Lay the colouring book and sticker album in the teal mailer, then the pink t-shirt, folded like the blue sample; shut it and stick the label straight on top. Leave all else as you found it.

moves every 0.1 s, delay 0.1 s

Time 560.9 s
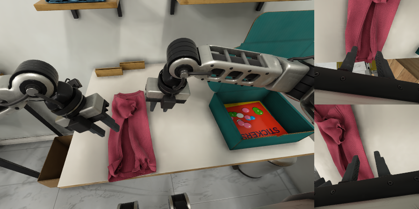C551 R501593321478596519597520511034e584550306 L465594301536593504592463512041e386555260 E492550

R491501522505499502500 L490499528506500503496
R491502522505499501500 L491499529507499503500
R491502522505499501500 L492500529508498502500
R491503521505500502500 L492502529508497502500
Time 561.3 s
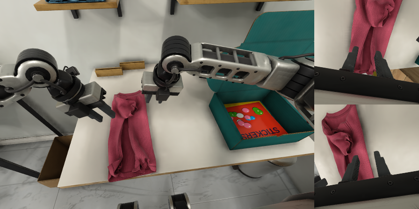C551 R497593331476594526597521515034e581551307 L460593314532594514594466509037e387555262 E492550

R492504521505502502500 L492503529508497503496
R491505521505502502500e493500503 L493504530509497503500e504498506
R491506521504502502500 L493505530509496503500
R491506521504502502500 L493507528508496503500
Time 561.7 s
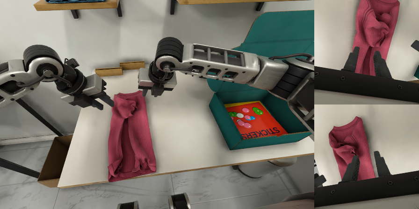C551 R493595341474591533596522514034e578551308 L457595327528592527595469509033e389555265 E492550

R491508520504501502500 L494508528508497502500
R492509519505501502500 L494509528508497502500
R492509519505502501500 L494509528508497503500
R492509519504502501500 L495510527508497503500
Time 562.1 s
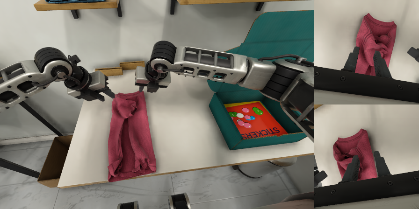C551 R490598348472588538596524514034e575553309 L454598338523590537595471510033e391556267 E492550

R491510517504502502500 L495510525507497502500
R493509515503502502500 L496509522506497502500
R494507513503501501500 L497508518506498502500
R496506511503501501500 L498507514505498501500
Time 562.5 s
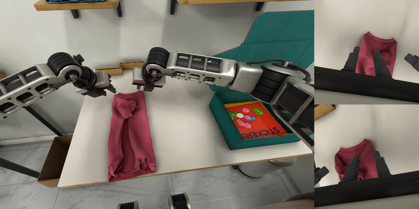C551 R486603356472585544596525512034e570555309 L452602349518586547596474512033e394559270 E492550

R497505507 L498505511503499501500
R498502503 L499503506
L500501502501500500500
R500500500
